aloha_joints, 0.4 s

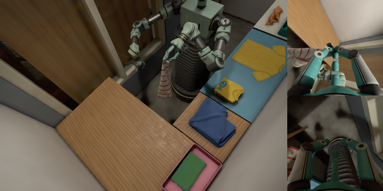R joints 79 32 -76 76 117 -116 -128, 593 -216 906, 0 0 -100, -87 -49 0, 33, tips 0 -24 147, 21 12 147, -21 12 147. L joints 91 27 -51 123 92 -138 -60, 576 113 1274, 92 -8 -38, 38 6 92, 0, tips 0 7 148, 1 -3 146, -8 -3 149. Torso joints 361. Base. Camera 1117 615 2204, -23 -41 -88, -67 72 -16
[1.585, 0.471, -0.891, 2.142, 1.610, -2.411, -1.049, 0.00, 0.000, 0.007, 0.148, 0.001, -0.003, 0.146, -0.008, -0.003, 0.149, 1.373, 0.551, -1.334, 1.320, 2.046, -2.022, -2.239, 0.23, 0.000, -0.024, 0.147, 0.021, 0.012, 0.147, -0.021, 0.012, 0.147, 0.361, 0.000, 0.000, 0.000]

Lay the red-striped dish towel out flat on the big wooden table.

[1.589, 0.473, -0.893, 2.147, 1.617, -2.415, -1.041, 0.32, 0.000, -0.023, 0.126, -0.030, 0.017, 0.115, 0.030, 0.016, 0.114, 1.374, 0.555, -1.335, 1.330, 2.048, -2.022, -2.233, 0.23, 0.000, -0.025, 0.147, 0.021, 0.012, 0.147, -0.021, 0.012, 0.147, 0.361, 0.062, 0.000, -0.002]
